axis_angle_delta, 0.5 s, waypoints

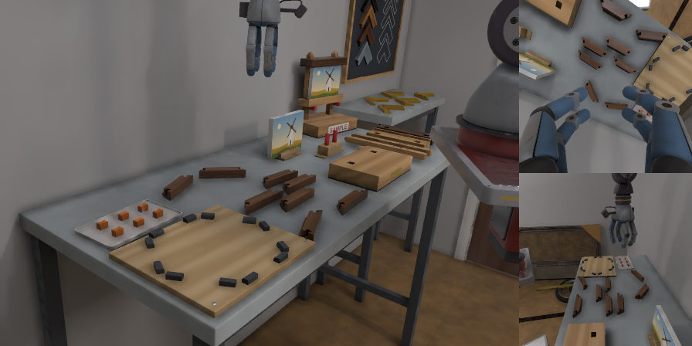R 652 -202 1114, 0 0 -100, 0 100 0, 49, tips 18 -33 147, 18 33 147, -18 33 147, -18 -32 146. Base. Camera 527 835 1252, 11 -93 -35, -99 -13 5

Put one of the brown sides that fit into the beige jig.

position: 5.2 -3.7 -6.5; rotation: 0.02 0.03 1.00 5.5; gripper: 2.5; thumb: 0.0 1.3 -0.2; index: 0.0 -1.6 -0.3; middle: 0.0 -1.6 -0.3; ring: 0.0 1.6 -0.2
base: 0.0 0.0 0.0
